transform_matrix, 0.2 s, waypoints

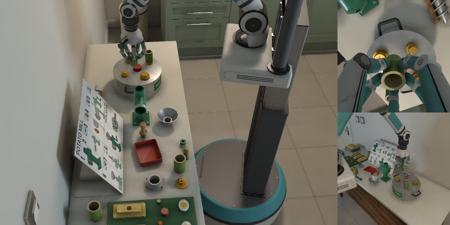R 576 33 236, -1 1 -100, 36 -93 -1, 31, tips 0 -24 146, 22 -7 146, 13 18 146, -14 19 147, -22 -7 146. Base. Camera 154 1493 1380, 12 -70 -71, -98 -18 1
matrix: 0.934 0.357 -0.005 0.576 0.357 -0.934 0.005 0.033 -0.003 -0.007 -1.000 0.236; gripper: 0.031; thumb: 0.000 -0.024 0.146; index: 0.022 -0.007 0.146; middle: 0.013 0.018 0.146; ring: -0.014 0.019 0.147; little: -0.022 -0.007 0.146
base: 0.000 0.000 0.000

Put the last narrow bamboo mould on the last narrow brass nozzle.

matrix: 0.957 0.291 -0.003 0.624 0.291 -0.957 0.005 0.023 -0.001 -0.006 -1.000 0.245; gripper: 0.017; thumb: 0.000 -0.016 0.143; index: 0.010 -0.005 0.140; middle: 0.007 0.009 0.141; ring: -0.006 0.008 0.140; little: -0.012 -0.003 0.140
